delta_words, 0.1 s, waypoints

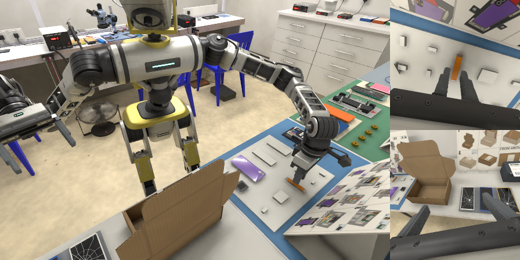R -350 358 364, 65 52 -55, -62 -5 -78, 110. L 346 563 462, 0 100 0, -78 -1 -63, 22. Base. Camera 609, 0 62 79, 100 0 0

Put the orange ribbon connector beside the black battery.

R right 0 L down 2 tipaway 0 B500500500
